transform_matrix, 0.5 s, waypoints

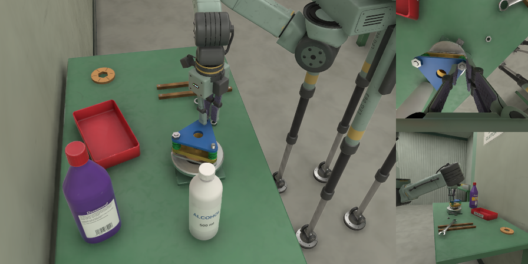R 599 121 139, 0 0 -100, -89 -45 0, 17. Base. Camera 847 765 816, -22 -64 -73, -95 31 2
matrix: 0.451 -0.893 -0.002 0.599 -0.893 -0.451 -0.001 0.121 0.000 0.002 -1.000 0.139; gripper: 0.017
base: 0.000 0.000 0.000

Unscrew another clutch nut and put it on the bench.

matrix: 0.699 -0.715 -0.002 0.598 -0.715 -0.699 0.000 0.120 -0.001 0.002 -1.000 0.139; gripper: 0.000
